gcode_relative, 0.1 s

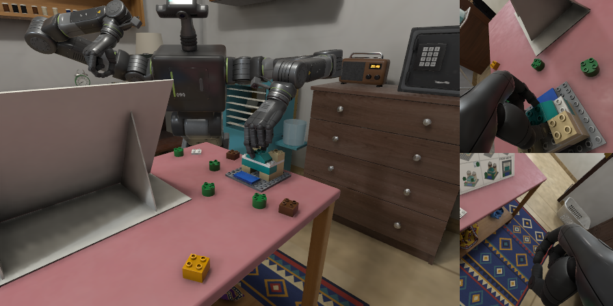R 355 -240 233, 0 0 -100, 87 -50 0, 0, tips 17 40 105, 20 54 107, 7 45 61, -11 43 55, -22 42 50. L 575 250 70, 3 1 -100, -72 69 -1, 15, tips 15 -25 124, 15 -65 125, 7 -45 62, -10 -43 56, -22 -41 51. Base. Camera 1223 197 317, -93 -3 -36, -3 100 0

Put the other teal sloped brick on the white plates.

T1 M100 (thumb) 0.8 5.9 -2.2
T1 M100 (index) 0.2 -4.6 -2.0
T1 M100 (middle) 0.0 -0.6 1.6
T1 M100 (ring) -0.1 0.0 1.8
T1 M100 (little) 0.1 -1.0 0.8
T2 G91 G1 X0.0 Y0.0 Z0.0 A0.0 B0.0 C0.0 S0.0
